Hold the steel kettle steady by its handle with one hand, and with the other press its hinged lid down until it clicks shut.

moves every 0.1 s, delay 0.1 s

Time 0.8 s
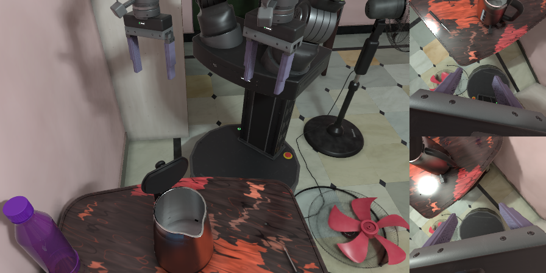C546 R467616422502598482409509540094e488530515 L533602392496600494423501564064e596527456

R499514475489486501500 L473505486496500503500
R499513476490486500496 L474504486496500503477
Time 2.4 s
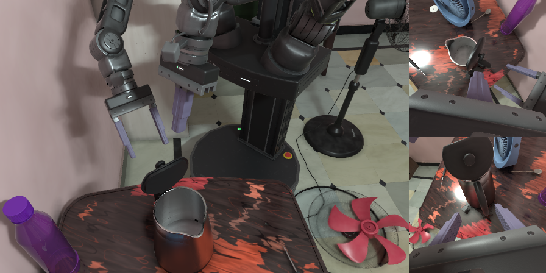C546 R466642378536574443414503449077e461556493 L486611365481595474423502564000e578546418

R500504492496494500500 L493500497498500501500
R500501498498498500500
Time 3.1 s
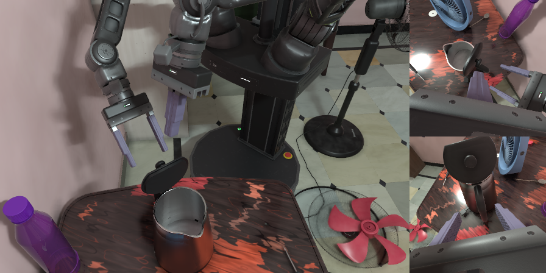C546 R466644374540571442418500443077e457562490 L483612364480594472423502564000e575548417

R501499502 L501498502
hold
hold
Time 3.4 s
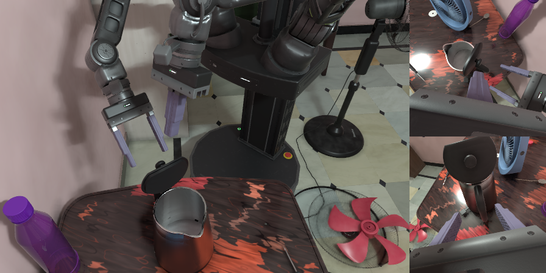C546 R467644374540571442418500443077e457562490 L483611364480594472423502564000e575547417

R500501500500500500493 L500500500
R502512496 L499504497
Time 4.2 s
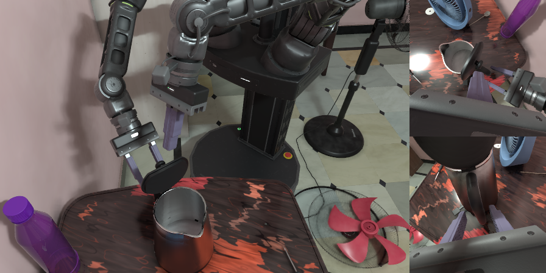C546 R469665367541571443418501443048e457578480 L482621362480594472423502564000e573550414

R507517490 L499513504
R505507494 L500506501
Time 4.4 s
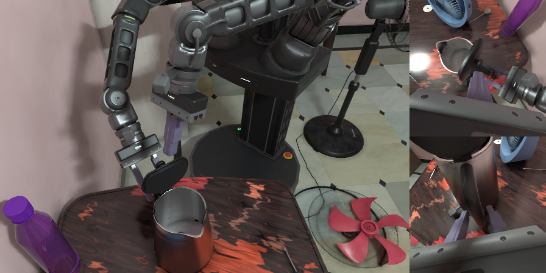C546 R471672364541571442418501443041e458584477 L481626362480594472423502564000e573552413

hold
L501499502
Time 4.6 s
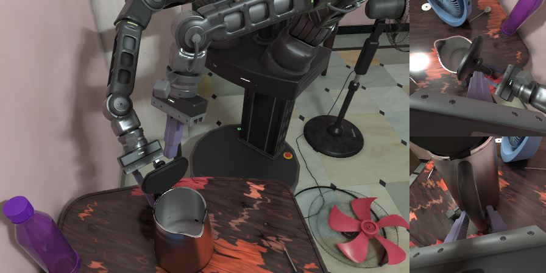C546 R472674362541571442418500443041e459586475 L481628362480594472423502564000e573552413

R500499501500500500460
R500499501500500500460 L500499501
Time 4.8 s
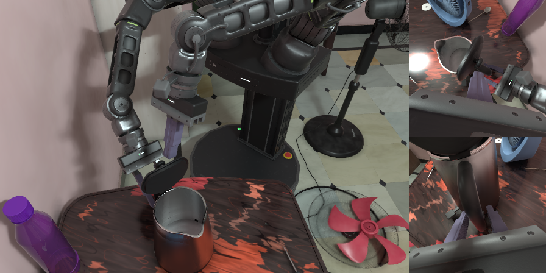C546 R472674362540571442418500443041e459586475 L482628362480594472423502564000e573552413

R500499501500500500460
R500499501500500500461
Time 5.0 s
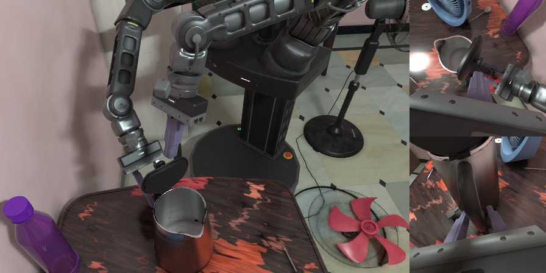C546 R472674362540571442418500443039e459586475 L482628362480594472423502564000e573552413

hold
hold
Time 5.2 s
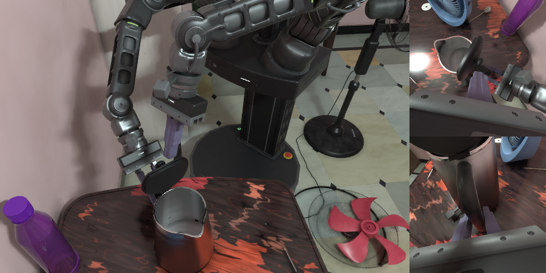C546 R472674362540571442418500443023e459586475 L481628362480594472423502564000e573552413

hold
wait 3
L506501494
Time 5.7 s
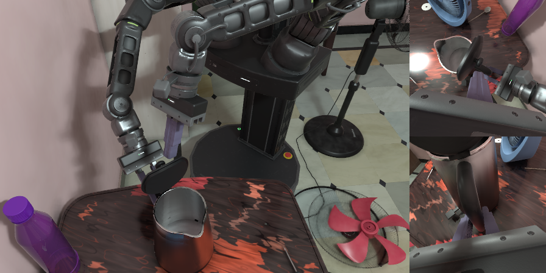C546 R472674362540571442418500443023e459586475 L481628362480594472423502564000e573552413

L511503486
L514504481
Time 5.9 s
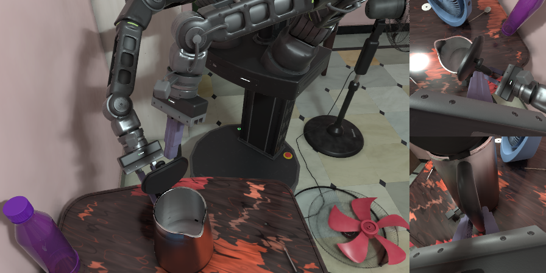C546 R472674362540571442418500443023e459586475 L482628361480594472423503564000e574552413

L516505478
L518510475
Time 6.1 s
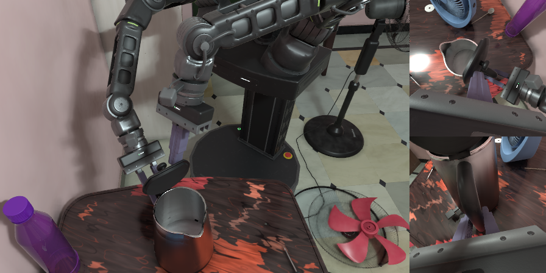C546 R472674362540571442418500443023e459586475 L485629357480594472423502564000e575553412

L519516473
L517522476
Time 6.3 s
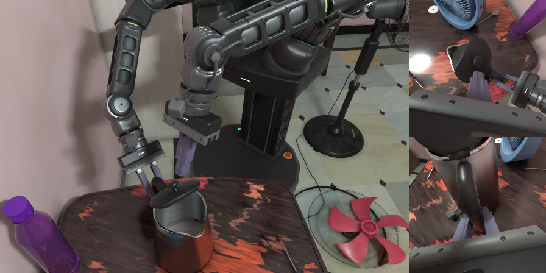C546 R472674362540571442418500443023e459586475 L489631351480594472423502564000e577555410

L514524481
L509520488
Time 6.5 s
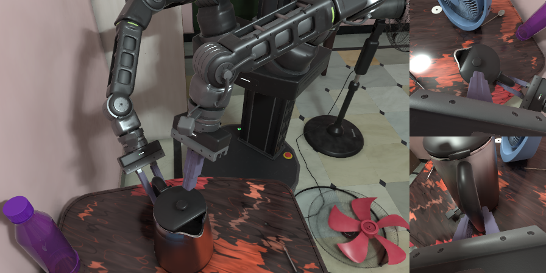C546 R472674362540571442418500443023e459586475 L493636345480594473423502564000e578557408

L504514495e502510493
L502512499
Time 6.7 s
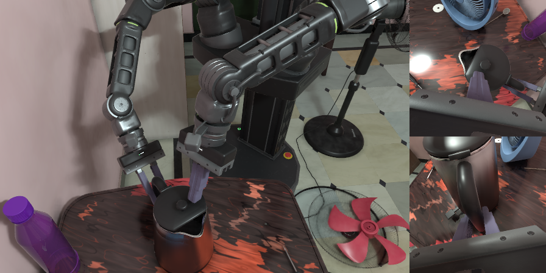C546 R472674362540571442418500443023e459586475 L495641342480594473423502564000e578559407

L501510501
L500510502
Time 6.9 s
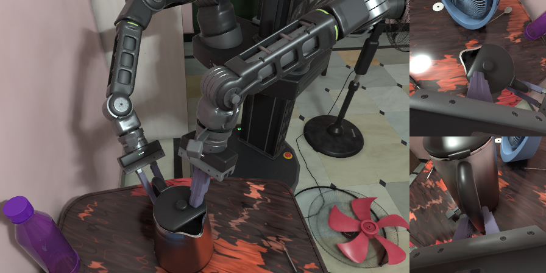C546 R472674362540571442418500443023e459586475 L496644341480594472423502564000e579561406

L500513502
L500512502
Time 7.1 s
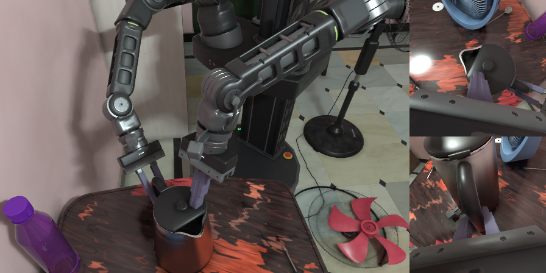C546 R472674362540571442418500443023e459586475 L496645341480594472423503564000e579561406

hold
hold
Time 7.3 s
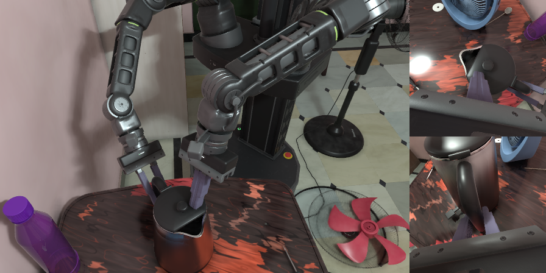C546 R472674362540571442418500443023e460586475 L496645341479594471423503564000e579561406

R501499501500500500540 L501499502
R501499501500500500540 L502485503501500500510
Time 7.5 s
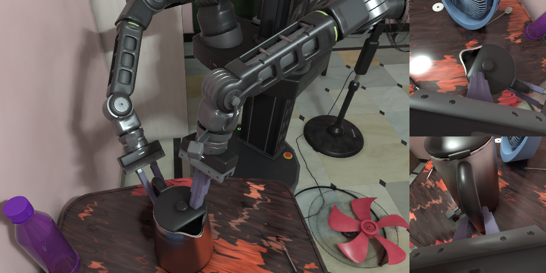C546 R472674362540571442418500443023e460586475 L496645341480594472423503564000e579561405

R500499501500500500540 L503466506500500500507
R500499502500500500540 L506455511500500500540
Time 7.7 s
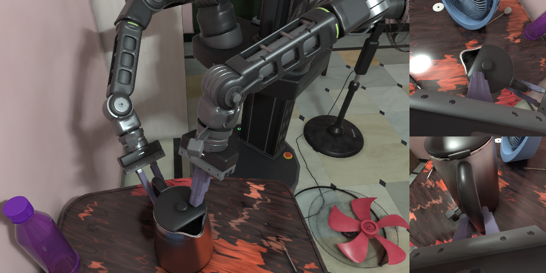C546 R472674362540571442418500443023e459586475 L496641342480594472423502564000e579560406

R500499502500500500540 L511456518500500500540
R500499502500500500540 L515461524500500500540
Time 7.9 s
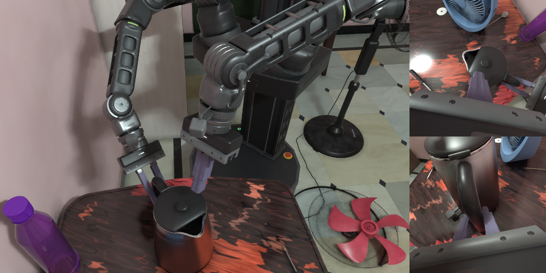C546 R472674362540571442418500443023e459586475 L498631344480594472423502564000e581556409

R501499502500500500540 L514469523500500500540e515483517
R500498502500500500540 L511478518500500500540e511489512
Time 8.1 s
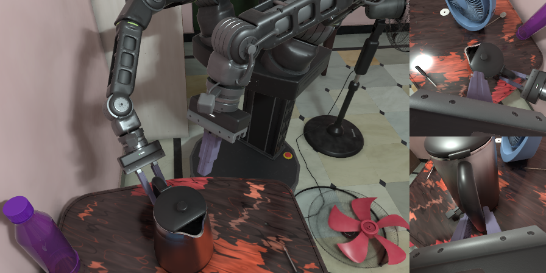C546 R472674362540571442418500443031e459586475 L501623350479594472423502564000e585550414

R495491507500500500540 L506489510501500500540
R490482515500500500533 L502497504501500500540
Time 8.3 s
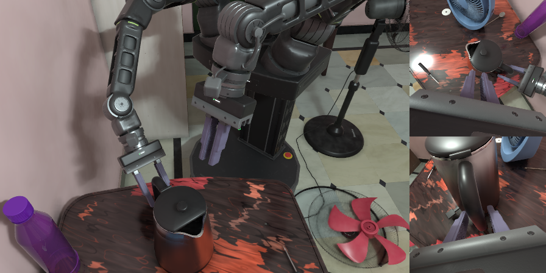C546 R472673363540571442418500443049e459586475 L503619353479594472423502564018e588547418

R486475521e492474517 L500499501500500499540
R484470525 L500499501500500499540
